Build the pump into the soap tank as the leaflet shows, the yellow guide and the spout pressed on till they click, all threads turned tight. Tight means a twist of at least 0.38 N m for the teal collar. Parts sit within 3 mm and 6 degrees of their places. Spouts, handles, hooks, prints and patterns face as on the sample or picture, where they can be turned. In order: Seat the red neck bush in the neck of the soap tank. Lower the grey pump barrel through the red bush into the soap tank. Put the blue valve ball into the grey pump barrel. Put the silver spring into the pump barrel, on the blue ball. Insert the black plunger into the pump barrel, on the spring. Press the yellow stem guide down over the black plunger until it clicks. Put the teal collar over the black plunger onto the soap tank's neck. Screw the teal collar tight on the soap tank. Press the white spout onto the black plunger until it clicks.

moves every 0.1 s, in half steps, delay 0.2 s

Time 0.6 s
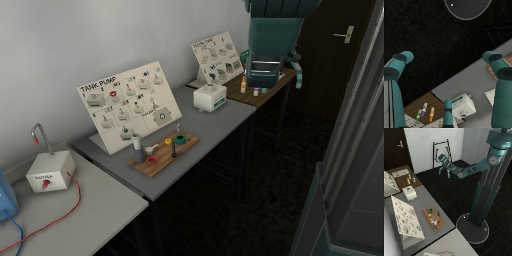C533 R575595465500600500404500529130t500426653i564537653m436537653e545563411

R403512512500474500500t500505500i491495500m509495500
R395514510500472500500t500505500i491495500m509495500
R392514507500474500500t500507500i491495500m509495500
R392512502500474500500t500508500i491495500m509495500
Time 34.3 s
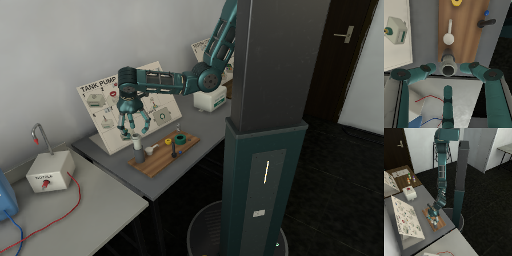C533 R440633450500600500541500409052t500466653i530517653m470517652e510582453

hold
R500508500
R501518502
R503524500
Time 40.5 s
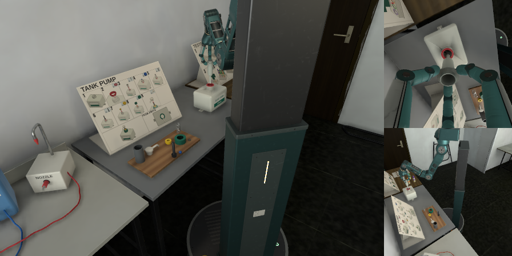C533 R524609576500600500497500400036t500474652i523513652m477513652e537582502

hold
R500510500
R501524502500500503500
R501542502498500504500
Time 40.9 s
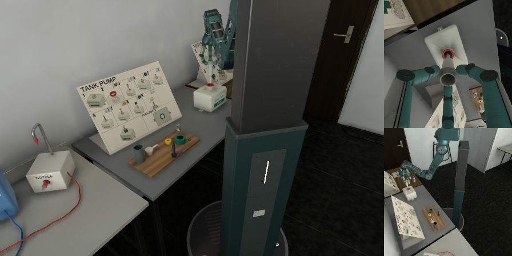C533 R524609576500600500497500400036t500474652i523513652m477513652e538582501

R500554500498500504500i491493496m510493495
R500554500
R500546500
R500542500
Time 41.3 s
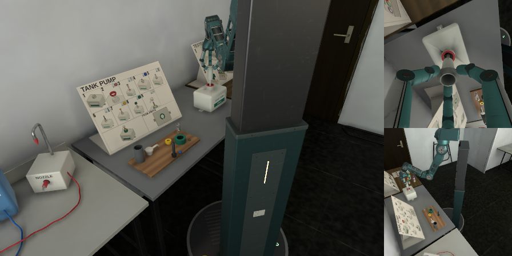C533 R524619576498600498497498400036t500474652i523513652m477513652e539583499

R502542499i491493497m510494496
R502548499i491493497
R500554500i491493496
R500550500i490493496
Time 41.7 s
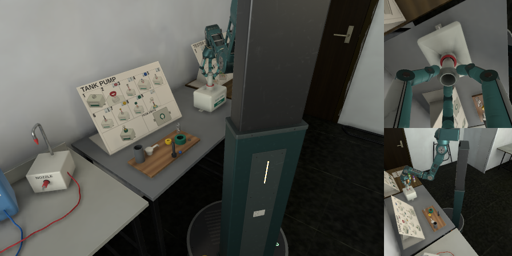C533 R525628576498600498497498400036t500474652i523513652m477513652e539584496

R500538500i490493496
R500526500i490493496
R499518498t500506498i493495497m507495497
R499510498t500502499i498498499m503498499
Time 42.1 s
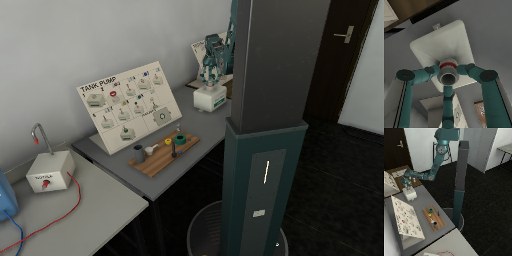C533 R525638576498600498497498400036t500474652i523513652m477513652e540585495

Rt500499500i501500500m499500500
Rt500499500m499501500
Rt500498500i501501500m498501500
Rt500498500i502501500m498501500
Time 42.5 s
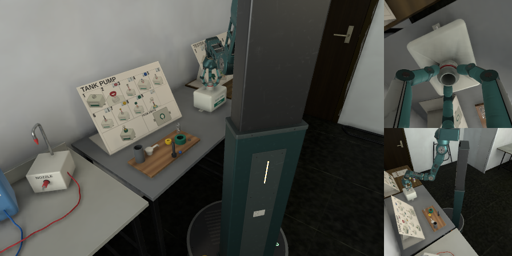C533 R524640576498600499497499400039t500473652i524514653m475514652e540585495

Rt500494500i506503500m495503500
Rt500494500i506504500
Ri504502500
hold
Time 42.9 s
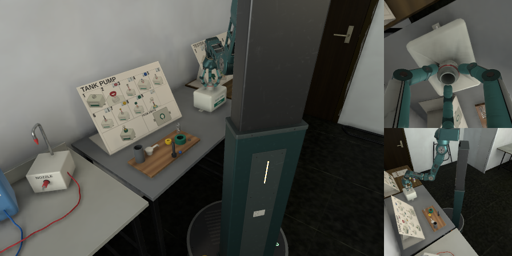C533 R524640576498600499497499400049t500467652i529517653m471516652e540585495

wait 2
R501490502m500500501
R500480500
R494472492500498500500
R487470482500496500500
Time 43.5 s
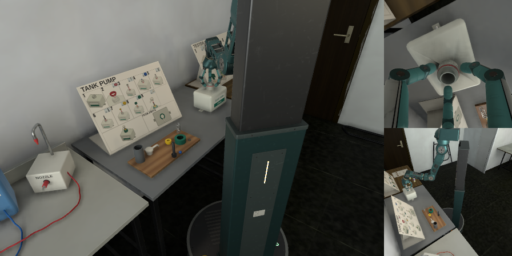C533 R524638576498600499497499400053t500466652i530518653m470517652e540585495

R475478461500490500500
R462490441500484500500t500502501i497498500m503498500
R453502426500478500500t500508501i492496500m508495500
R447510417500476500500t500512500i489494500m511494500
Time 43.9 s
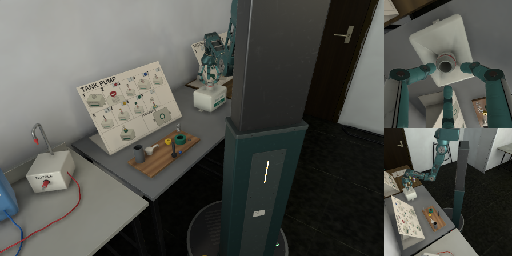C533 R520633570498600499502499400052t500466652i530518653m470517653e539587489

R444516412499474498500i492496500m507496500
R443518415500474500500t500505498i494497498m506496498
R445520414498476501500t500502500i498499500m503499500
R448520412498476501500t500501500i498499499m503499499
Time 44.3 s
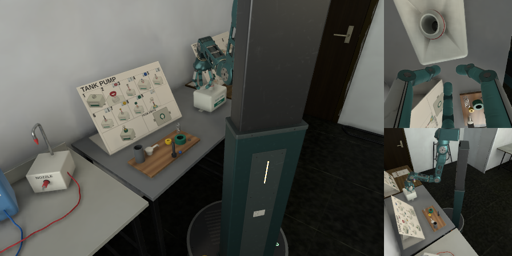C533 R509635552499600499521499402030t500477652i521512653m479512653e541590475

R452520409500474500500t500504499i495497498m506497498
R456520409500474500500t500499500i501500500m501500500
R459520407498474501500t500502499i497498499m503498499
R462518404498474501500t500500501i501501501m498501501
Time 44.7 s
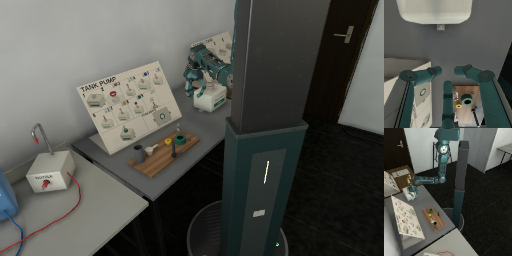C533 R498640533500600499539499408022t500480651i517510651m484509651e546591464

R469520402498476501500t500501500i499499500m501499500
R471520403501476502500t500504499i495497498m506497498
R477520401500474500500t500500501i500500501m498501501
R481520399498474501500t500499501
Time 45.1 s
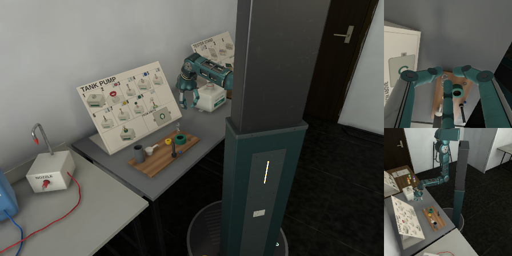C533 R490644512500600499556500417022t500480652i517510651m484509652e555590459

R483520399498476501500
R486520400498476501500
R488520399498474501500
R489520400499476498500
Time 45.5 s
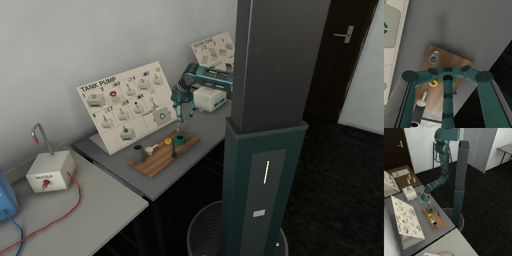C533 R486648489500600500571500429023t500480652i517510652m483510652e563589461

R489524408499478498500
R490528419498480501500
R492534432498484501500
R493536449497488500500
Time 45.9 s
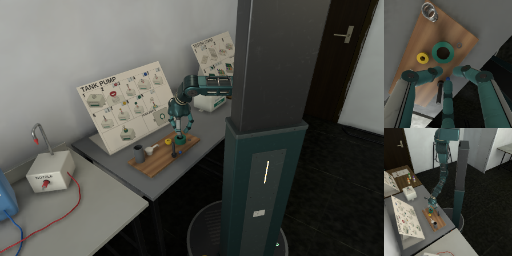C533 R484653469500600501582500443023t500480653i517510652m482510653e563589467

R497532471497492500500
R499524488
R500512497
hold
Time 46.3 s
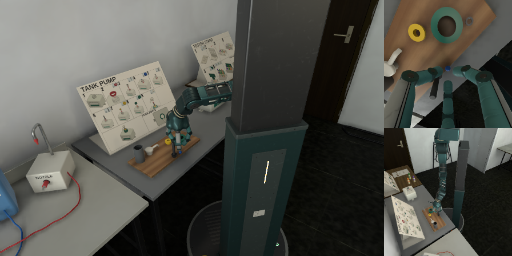C533 R482660459500600500587500450023t500480653i517510652m482510653e560590468

R500500500
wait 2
R500506500
R500514500
R500520500
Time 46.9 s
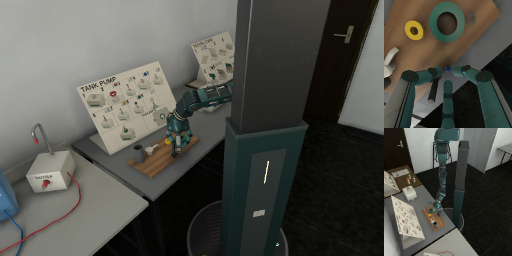C533 R482662459500600499587500450023t500480653i517510652m482510653e560590468

R500522500
R500520500
R500516500
hold
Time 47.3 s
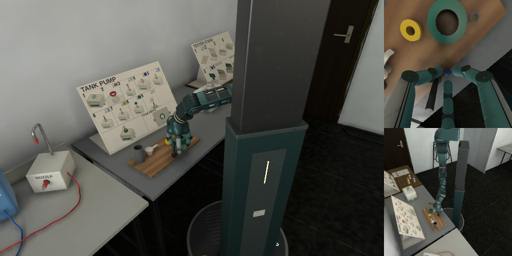C533 R482666459500600499587499450023t500480653i517510652m482510653e559590468

R500502500
Rt500503500i498499500m503498500
Rt500505500i496498500m505497500
Rt500505500
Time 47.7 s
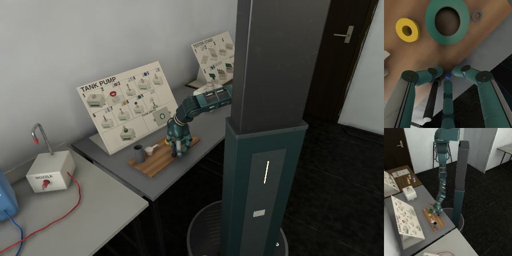C533 R482667459500600499587500450023t500480652i517510652m483510653e558590467

Rt500505500i496498500m505497500
Rt500505500i496498500m505497500
Rt500504500i496498500
Rt500502498i496498498m504498497
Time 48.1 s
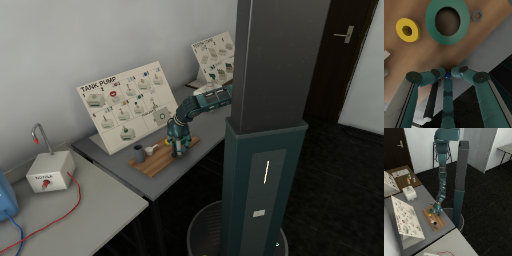C533 R482667459500600499587500450011t500486653i513507653m488507653e558590467

Rt500505496i492496495m508495494
Rt500508495i489494493m511494492
Ri490494494m510494494
Rt500507497
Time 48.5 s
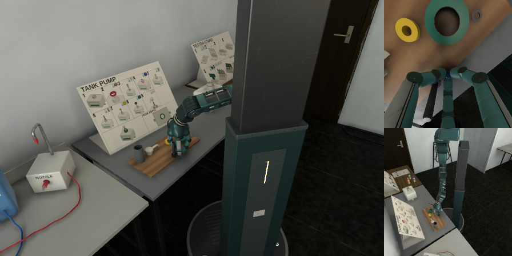C533 R482667459500600499587500450009t500487651i511507652m489506652e558590467

hold
hold
R500490500
R500478503
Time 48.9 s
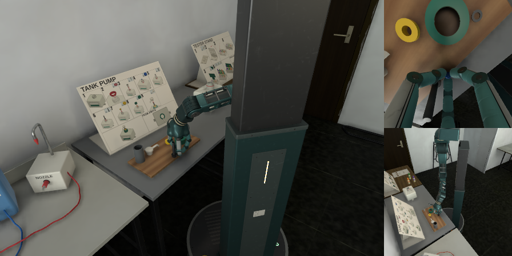C533 R482667459500600499587500450008t500487652i511507652m489506652e558590467

R501464516500504500500
R504450534500508500500
R507444556502514499500
R508444575502518499500
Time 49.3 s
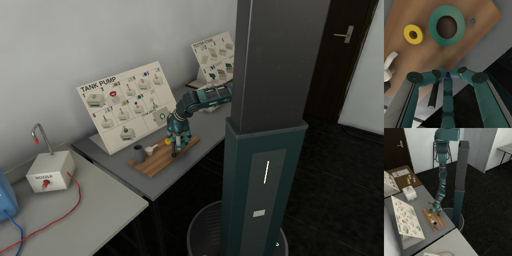C533 R483660463500600499585500447008t500487652i511507652m489506652e561589467

R509446586500520500500
R510450591500520500500
R511454592502522499500
R508454592503522500500
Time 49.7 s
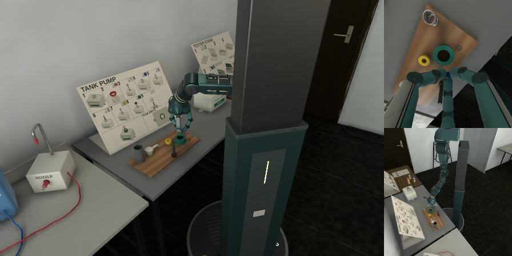C533 R485648481500600499577499436008t500487652i511507652m489506652e564589462

R511456592503522500500
R515458595502522499500
R518462595502524499500
R520464596502524499500
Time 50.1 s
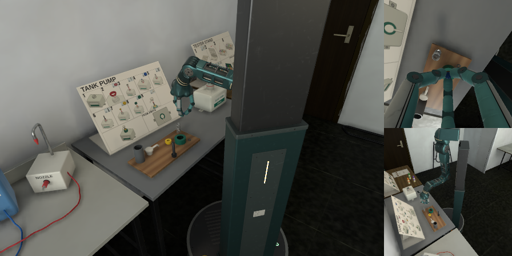C533 R487638501500600499565500424008t500487652i511507652m489506652e558590459

R526470597502524499500
R530474596502524499500i491494494m509494495
R536480594502524499500
R539484595502524499500
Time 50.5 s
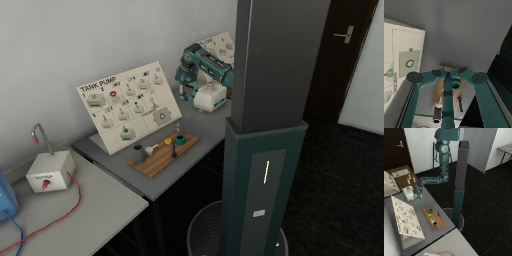C533 R493632522500600500550500413008t500487652i511506652m489506652e548591463

R544488594502526499500
R547492592502526499500
R552498588502524499500
R553502587502524499500
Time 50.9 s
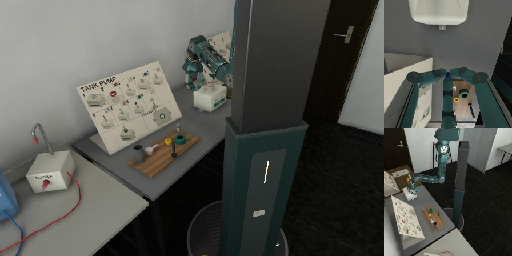C533 R501629540500600500534500406008t500487652i511507651m489506652e543591469

R555506586502524499500
R554506584502524499500
R550504575502522499500
R542504563502518499500
